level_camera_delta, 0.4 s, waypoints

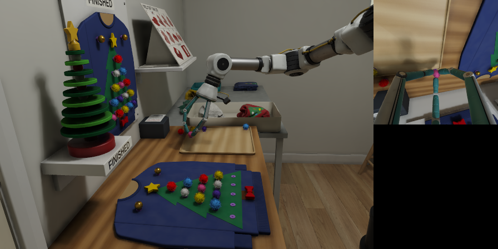R -2 382 1014, -42 89 -16, -53 -39 -75, 16, tips 0 -13 199, 13 7 199, -13 8 199. Base. Camera 1281, -2 32 95, 100 6 0

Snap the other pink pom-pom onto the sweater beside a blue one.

R534500333499456499485t500506498i490496497m509494497 B500500500
